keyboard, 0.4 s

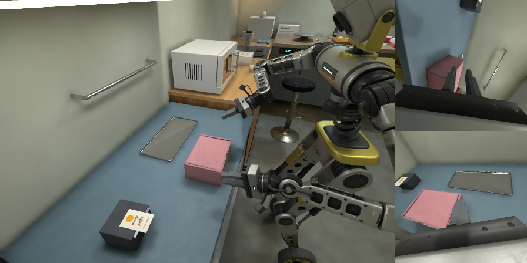R 118 470 779, -87 48 -6, -8 -2 100, 0. L 89 527 452, -85 31 42, -29 -95 12, 22. Base. Camera 651, -1 58 81, 100 2 0

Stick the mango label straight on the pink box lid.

R> f36 L> f36
